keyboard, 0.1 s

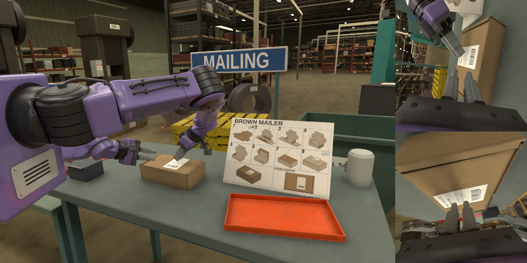R -96 374 978, -55 77 32, -51 0 -86, 13. L -197 346 928, 70 40 59, -22 91 -36, 16. Base. Camera 476, -1 27 96, 100 4 0

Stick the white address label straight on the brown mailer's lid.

R> d1 f7 w1
